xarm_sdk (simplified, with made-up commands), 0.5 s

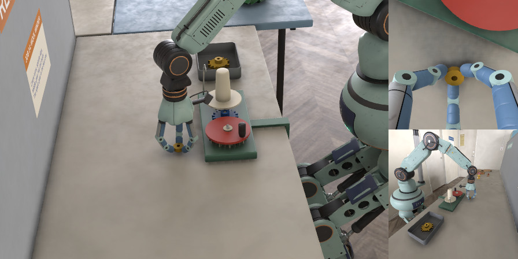R 522 204 18, 1 0 -100, 14 99 0, 22, tips 0 -18 146, 17 10 146, -17 10 146. Base. Camera 505 1533 1004, -2 -82 -58, -100 5 -5
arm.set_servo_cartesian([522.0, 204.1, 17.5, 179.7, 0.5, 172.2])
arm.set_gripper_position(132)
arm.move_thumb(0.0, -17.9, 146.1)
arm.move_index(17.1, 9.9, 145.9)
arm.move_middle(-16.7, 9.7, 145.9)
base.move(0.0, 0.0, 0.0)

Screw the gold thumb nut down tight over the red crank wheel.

arm.set_servo_cartesian([521.3, 203.8, 63.4, 180.2, 0.6, 186.5])
arm.set_gripper_position(43)
arm.move_thumb(0.0, -12.1, 143.3)
arm.move_index(9.3, 5.1, 142.0)
arm.move_middle(-8.8, 4.9, 142.0)
